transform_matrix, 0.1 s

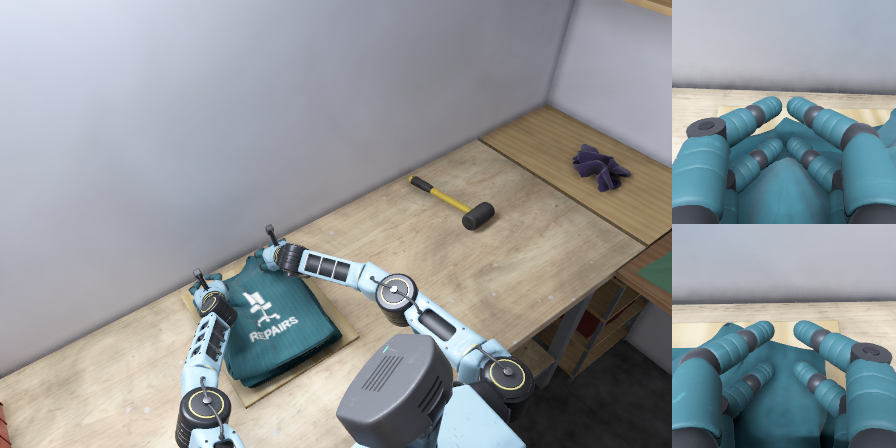R 799 -116 960, 78 -1 -62, -1 -100 1, 13, tips 19 -15 131, 19 15 131, -19 15 131, -19 -15 131. L 798 79 960, 86 -13 -49, -7 -99 13, 3, tips 18 10 131, 19 -9 131, -19 -9 130, -19 10 131. Base. Camera -151 232 2049, 61 -37 -71, -56 -83 -5
right matrix: 0.621 -0.008 0.783 0.799 0.000 -1.000 -0.009 -0.116 0.784 0.006 -0.621 0.960; gripper: 0.013; thumb: 0.019 -0.015 0.131; index: 0.019 0.015 0.131; middle: -0.019 0.015 0.131; ring: -0.019 -0.015 0.131
left matrix: 0.504 -0.074 0.861 0.798 0.079 -0.988 -0.131 0.079 0.860 0.134 -0.492 0.960; gripper: 0.003; thumb: 0.018 0.010 0.131; index: 0.019 -0.009 0.131; middle: -0.019 -0.009 0.130; ring: -0.019 0.010 0.131
base: 0.000 0.000 0.000

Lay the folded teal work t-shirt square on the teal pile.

right matrix: 0.622 0.000 0.783 0.800 0.005 -1.000 -0.004 -0.119 0.783 0.006 -0.622 0.957; gripper: 0.014; middle: -0.019 0.019 0.132; ring: -0.019 -0.014 0.131
left matrix: 0.483 -0.081 0.872 0.806 0.087 -0.986 -0.139 0.080 0.871 0.143 -0.469 0.956; middle: -0.019 -0.013 0.132; ring: -0.019 0.010 0.130
base: 0.000 0.000 -0.001
